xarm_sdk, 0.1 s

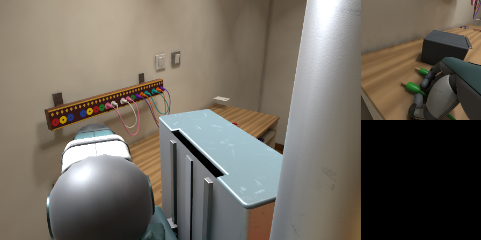R 48 -742 797, 42 -36 -83, -64 -77 1, 7, tips 18 31 105, 18 62 106, 6 43 74. Base. Camera 76 265 1506, -36 -86 -37, -92 39 0
arm.set_servo_cartesian([48.5, -741.6, 797.2, 179.1, -33.9, -39.2])
arm.set_gripper_position(64)
arm.move_thumb(17.6, 30.6, 105.3)
arm.move_index(18.2, 62.3, 106.5)
arm.move_middle(6.5, 43.2, 73.7)
base.move(0.0, 0.0, 0.0)

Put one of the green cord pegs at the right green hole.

arm.set_servo_cartesian([57.4, -750.0, 798.0, 179.1, -33.9, -38.7])
arm.set_gripper_position(93)
arm.move_thumb(17.4, 28.1, 106.0)
arm.move_index(17.4, 65.2, 107.6)
arm.move_middle(6.4, 43.3, 74.3)
